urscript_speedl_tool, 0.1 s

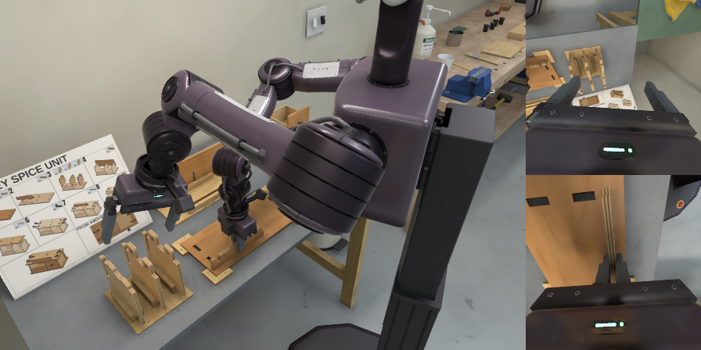R -81 864 823, 0 100 0, 70 0 -71, 8. L -231 526 543, -37 93 -1, -76 -32 -57, 110. Base. Camera 901, -1 60 80, 100 1 0

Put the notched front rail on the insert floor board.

speedl(in_tool([0.000, 0.000, 0.000, -0.02, 0.01, 0.00]), a=5) # right
rq_move(198) # right
speedl(in_tool([0.000, 0.000, 0.000, 0.00, 0.00, 0.00]), a=5) # left
rq_move(0) # left
set_base([0.000, 0.000, 0.00])
